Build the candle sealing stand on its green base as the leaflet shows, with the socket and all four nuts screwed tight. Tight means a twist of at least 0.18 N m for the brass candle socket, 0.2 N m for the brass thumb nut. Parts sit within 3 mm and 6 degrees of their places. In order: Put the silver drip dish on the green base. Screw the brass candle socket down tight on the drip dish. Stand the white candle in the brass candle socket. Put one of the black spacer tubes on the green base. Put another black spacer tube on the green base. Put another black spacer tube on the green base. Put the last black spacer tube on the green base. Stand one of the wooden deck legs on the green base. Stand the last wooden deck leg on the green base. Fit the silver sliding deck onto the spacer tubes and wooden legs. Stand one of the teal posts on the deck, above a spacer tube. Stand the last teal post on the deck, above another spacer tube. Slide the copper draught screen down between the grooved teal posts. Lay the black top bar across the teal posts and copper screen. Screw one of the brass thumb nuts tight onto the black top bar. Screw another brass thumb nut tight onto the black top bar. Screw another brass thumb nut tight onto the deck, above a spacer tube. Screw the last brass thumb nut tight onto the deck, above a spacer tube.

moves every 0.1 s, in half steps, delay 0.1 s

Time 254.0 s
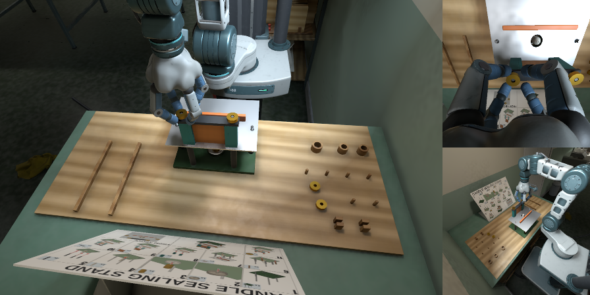C552 R470605359500600501560500420031t500476657i525500657m500526657r473500658e488539429

Rt500498500
Rt500497501
hold
R497500506t500499501
R488498517
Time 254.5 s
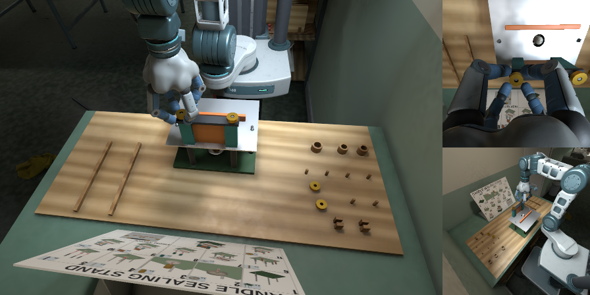C552 R470605359500600501560500420033t500474657i525500657m500526657r474500658e488539429

R477498511
R471500492
R480502473m500495499
R503502462
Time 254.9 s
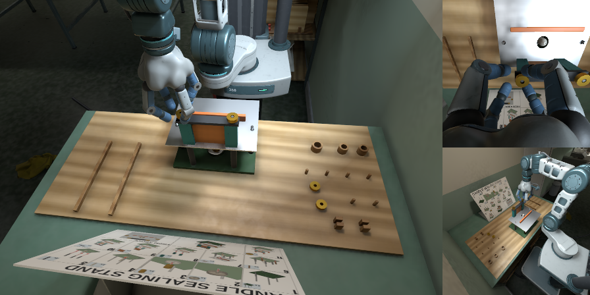C552 R466605360500600500560500420038t500474658i526500657m500531659r474500658e487539429

R528502463
R546504476i489500497m500499500
R544500506i488500497
R540500534i495500499m500501500
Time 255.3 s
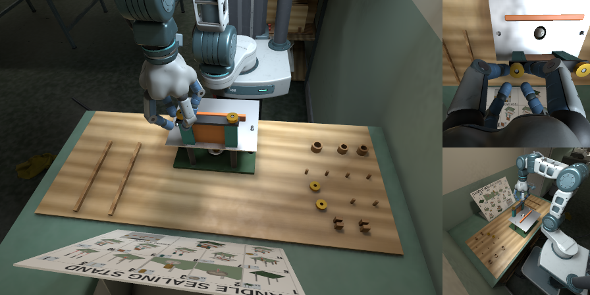C552 R470605354500600501560500420037t500470659i529500658m500526658r474500658e488539424

R528500542t500508498i499500500
R499500542t500508498i502500501
R469502537i502500500
R453502525t500500499r511500497
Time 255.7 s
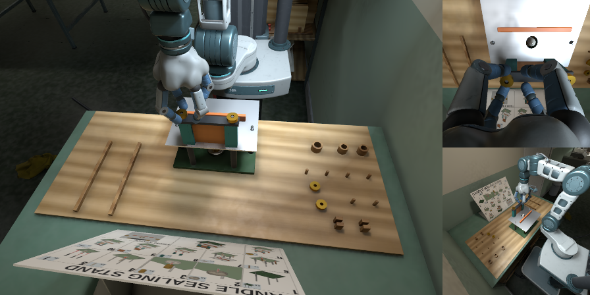C552 R473605362500600500561500421033t500475657i525500657m500526658r464500660e490539433

R455500496t500498500i501500500r512500496
R460502466m500496499r505500498
R476504454m500490497r500500499
R504500455m500489497r498500501
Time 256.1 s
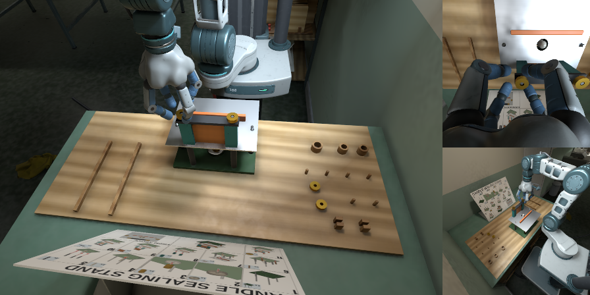C552 R465605360501600501561500421039t500474657i528500658m500531659r476500657e486539427

R532500461i495500499m500496499
R546504476i489500497m500499500
R544502506i487500496m500502500
R540498534i494500498
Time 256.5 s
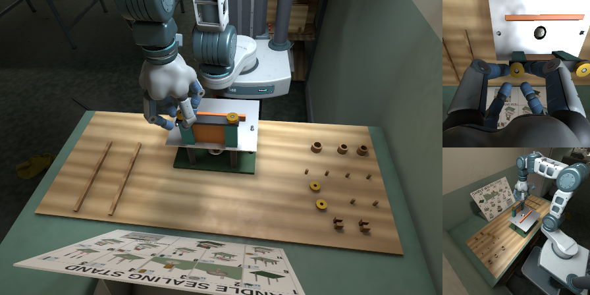C552 R469605354500600501560500420035t500471658i530500659m500525657r474500658e488539424

R530500543t500508498i499500500m500501500
R499500542t500508498i502500501
R469502537r505500498
R451502524t500500499r511500497
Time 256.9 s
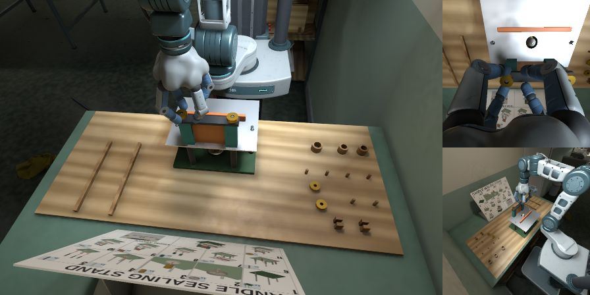C552 R473605362500600500561500421032t500475657i525500657m500526657r464500660e489539433

R455500496t500499500r512500496
R461502468r505500498
R476504457t500499501m500490498r501500500
R503500456m500490497r498500501
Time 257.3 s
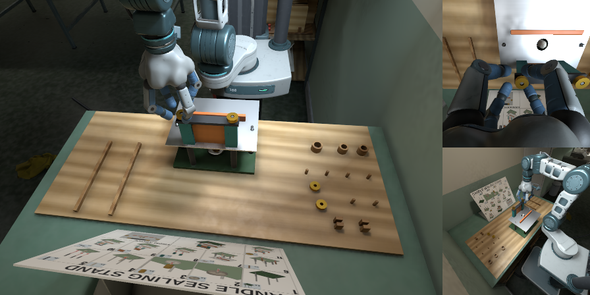C552 R465605360501600501561500421038t500474657i528500658m500531659r476500656e486539427

R531500463m500496499
R547502475i489500497m500499500
R545502504i488500496m500501500
R540500534i494500498
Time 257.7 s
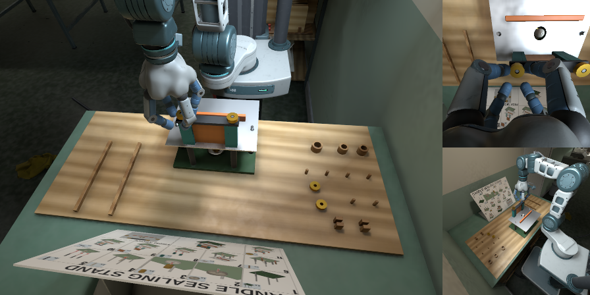C552 R470605355500600501560500420035t500471659i530500659m500525657r474500657e487539424

R528500542t500508497i500500499m500501500
R499500542t500508497i502500500
R469502537
R451502524t500500501i501500501r511500497
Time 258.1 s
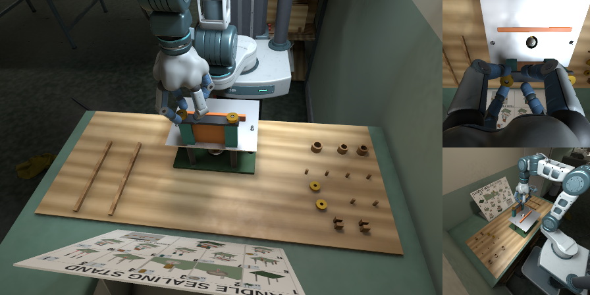C552 R473605362500600500561500421032t500475657i526500657m500526657r464500660e489539433

R453500494t500498501r512500496
R460502466r505500499
R476504457m500490498r501500500
R506500456m500490497r498500501
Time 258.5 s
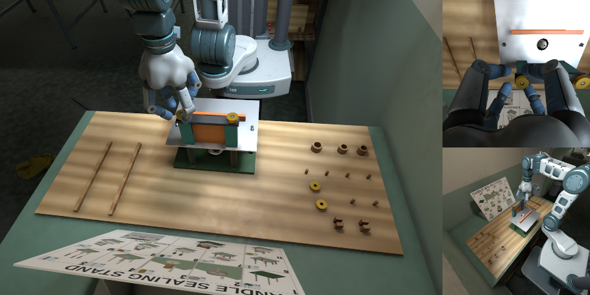C552 R465605360501600501561500421038t500474658i528500658m500531659r476500657e486539427

R529500464m500496499
R542502483i489500497m500500499
R528500509i487500496m500501500
R508498529i491500497
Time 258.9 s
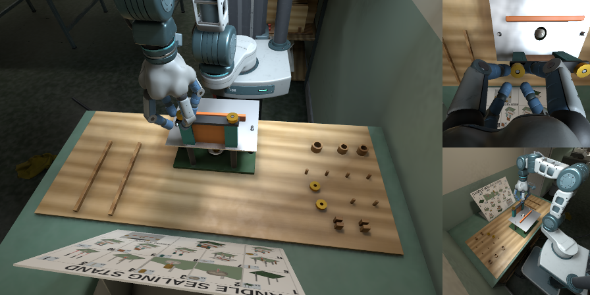C552 R470605356500600501560500420036t500471658i528500658m500525657r474500658e488539426

R496500523t500504499i498500499
R494500511t500503499i502500501
Rt500501500i503500501
R500500500
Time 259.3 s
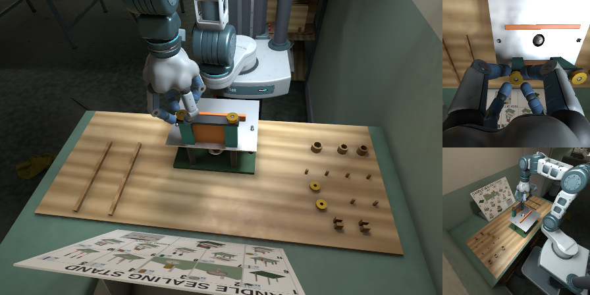C552 R470605359500600500560500420033t500474657i524500657m500525657r474500658e488539429

hold
R497500503i501500500
R491500511
R485500517
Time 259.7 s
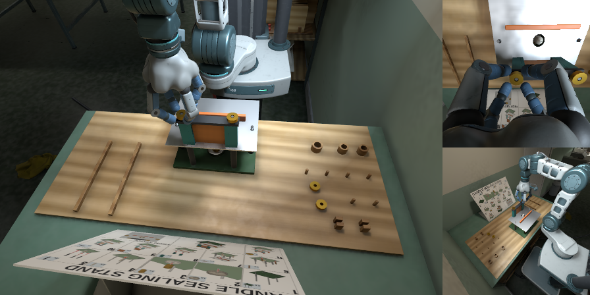C552 R469605360500600500560500420032t500474658i526500657m500525657r474500658e488539430

R474500502
R472502482
R490504466
R515502461m500495499
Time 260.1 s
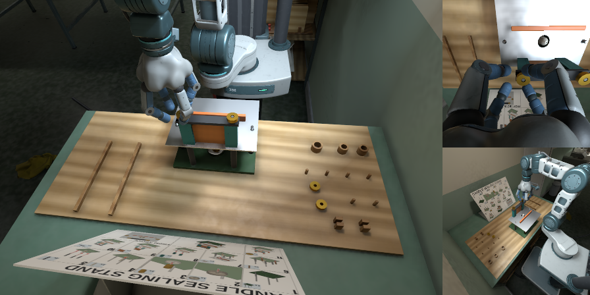C552 R465605359501600501560500420035t500474658i531500659m500528658r474500658e486539426

R539502469i491500498m500499500
R547502489i488500497
R542500521i490500497
R536500541t500506498i498500499
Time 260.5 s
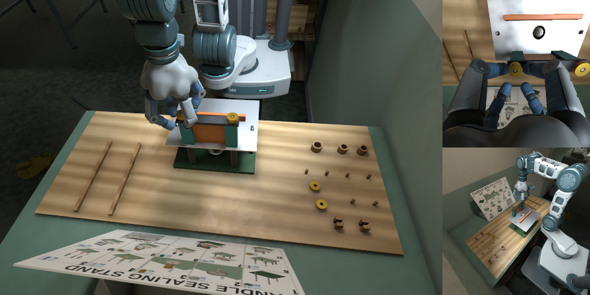C552 R471605356500600501560500420040t500467660i526500657m500526657r474500658e489539427

R514500544t500509497i501500500
R483500541t500507497r502500499
R461502531t500501499r508500497
R453502511t500499500r513500496
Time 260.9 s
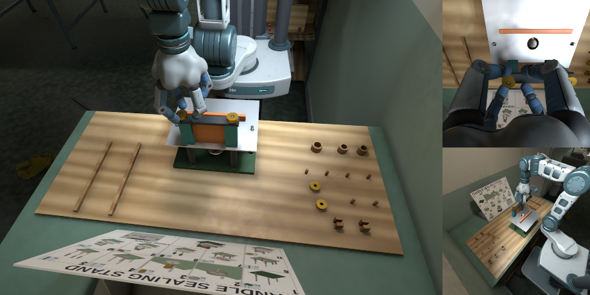C552 R473605362500600500561500421031t500476657i525500657m500526657r464500660e490539433

R458502479t500498501r510500497
R464502459m500493498r503500499
R489502456m500490497r499500501
R518500458i499500500m500492498
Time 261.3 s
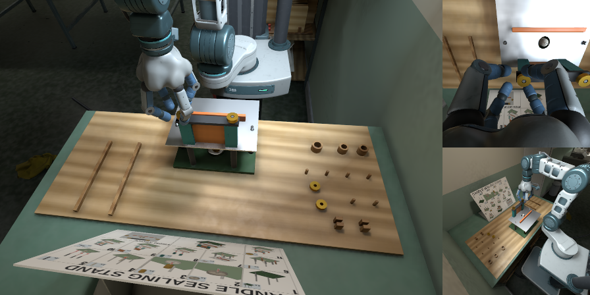C552 R465605359501600501561500420036t500474657i531500658m500529658r476500657e486539427

R538502473i492500498m500498499
R538502494i488500497m500501500r499500500
R516500520i489500497
R502502528i495500499
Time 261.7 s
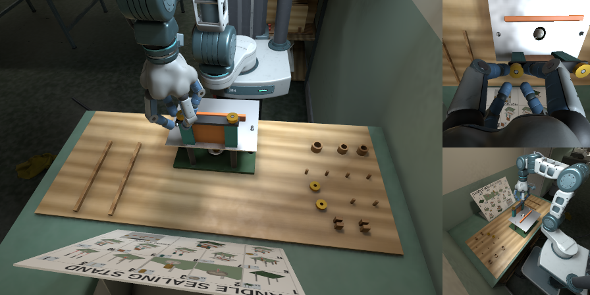C552 R470605356500600500560500420036t500471658i527500658m500525657r474500658e488539427

R498502518i498500499
Ri502500500
hold
R500500500
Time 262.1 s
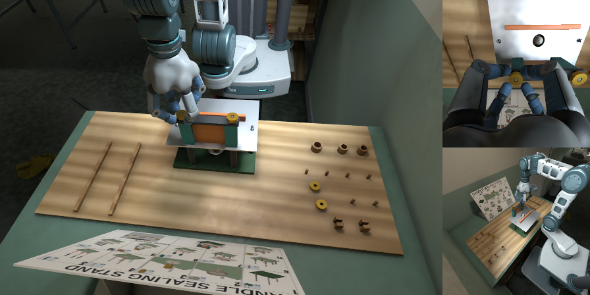C552 R470606359500600500560500420033t500474657i524500657m500526657r474500657e488539429

hold
Rt500505500i496500500m500496500r505500500
hold
Rt500505500m500496500
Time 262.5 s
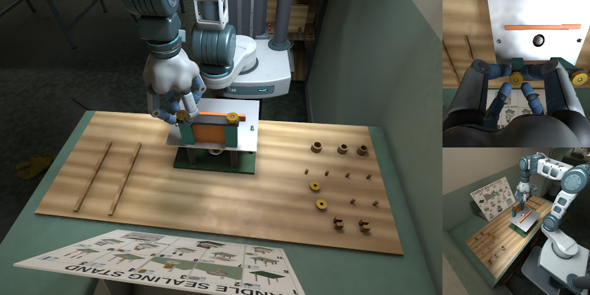C552 R470606359500600500560500420032t500475657i525500657m500526657r475500657e488539429

Rt500505500i496500500m500496500r505500500
Rt500501500m500496500r505500500
R500500500t500499500i499500501m500496501r500500499
Rt500507497i493500497m500493497r508500496
Rt500518491i477500487m500477487r525500486
Rt500527484i464500474m500464474r538500474
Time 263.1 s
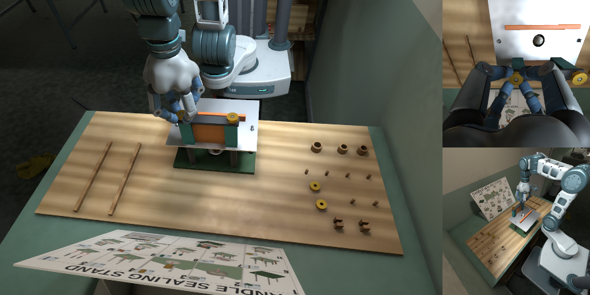C552 R470606359500600500560500420021t500480658i520500657m500520658r480500657e488539429

Rt500529482i461500471m500461470r540500470
hold
Rt500527483m500462471r539500471
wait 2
R500498500500522500500
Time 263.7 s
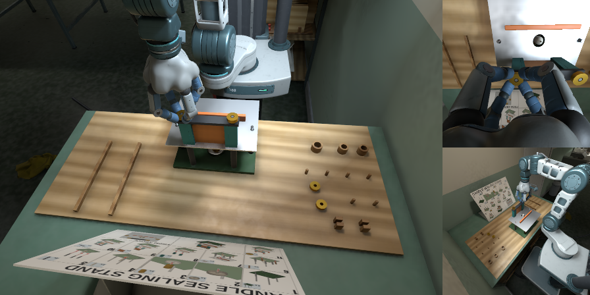C552 R470606359500600500560500420018t500481657i519500656m500519657r482500657e488539429

R500498500500542500500
R500498500500552500500
R500498500500554500500
R500498500500554500500
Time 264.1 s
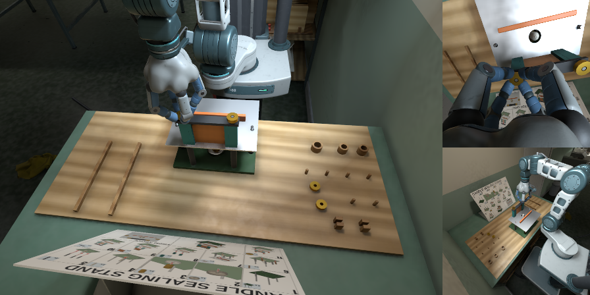C552 R470606359500600500535500406018t500482657i519500656m500519657r482500657e490539428

R500498500500554500500
R500498500500554500500
R500498500500556500500
R500498500500556500500
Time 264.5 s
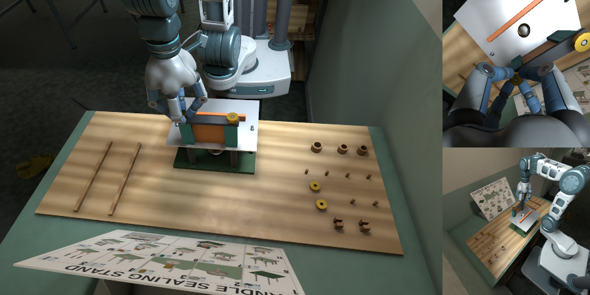C552 R470606359501600500497500400018t500482657i519500656m500519657r482500657e492539428

R500498500500554500500
R500498500501554501500
R500498500501556501500
R500498500500556500500
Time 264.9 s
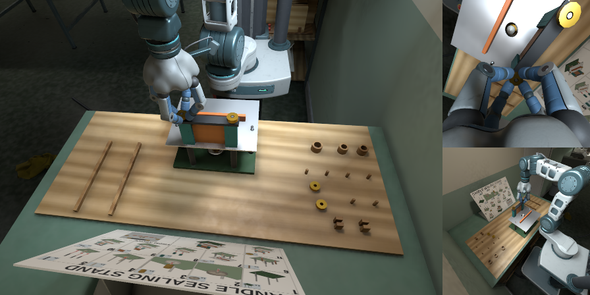C552 R470606359500600500464500407018t500482657i519500656m500518657r482500657e494539427

R500498500500554500500
R500498500500542500500
R500498500500530500500
R500498500500522500500
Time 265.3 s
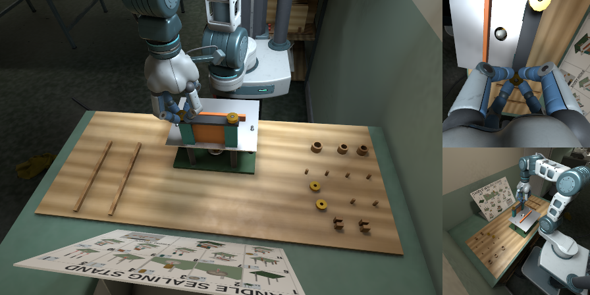C552 R470606359500600500433501425018t500482657i519500656m500519657r482500657e496539426

R500498500500522500500
R500500500500496500500
hold
R500500500500496500500
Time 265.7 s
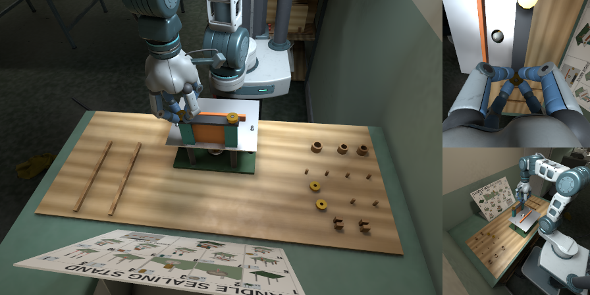C552 R470606359500600500430500429018t500482657i519500656m500519657r482500657e497539426

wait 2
Rt500519489i471499482m500471481r529499482
Rt500506498i491500496m500491496r509500496
Rt500499500i501500500m500501500r499500500
Rt500497500i503500500m500503500r497500500
Rt500495500i505500500m500505500r495500500
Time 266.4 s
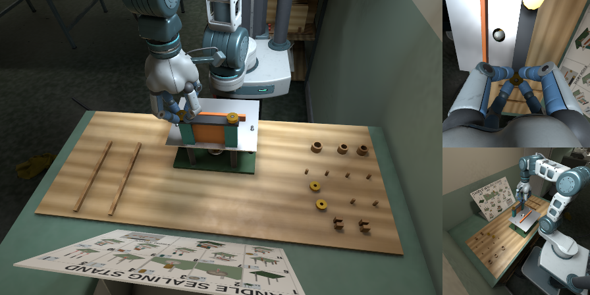C552 R470606359500600500432500427021t500480657i520500657m500520657r480500657e497539426

Rt500493500i508500500m500507500r492500500
Rt500494500i506500500
Rr496500500
hold
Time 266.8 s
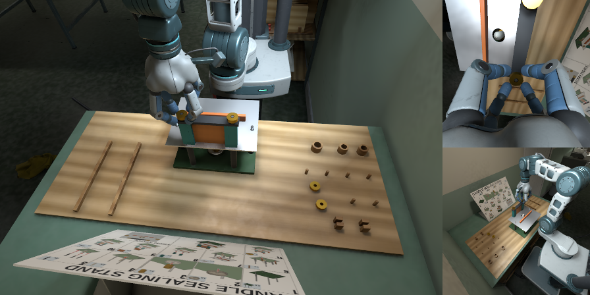C552 R470606359500600500431500428034t500473657i527500657m500526657r473500657e497539426

hold
R500494500t500498500i502500500m500502500r498500500
R500472500
R504448499
R524428494500498500500
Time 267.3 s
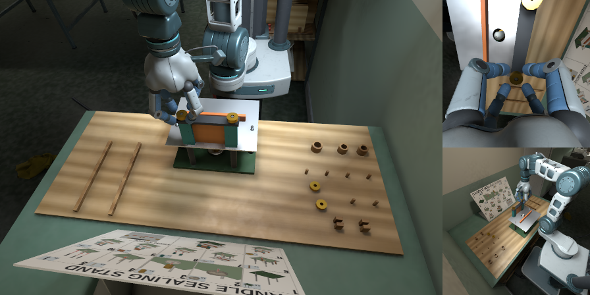C552 R470602359500600500431500428040t500470657i529500657m500529657r470500657e497539426

R548424487500494500500
R578456478500490500500
R600496472500488500500
R610522468500486500500
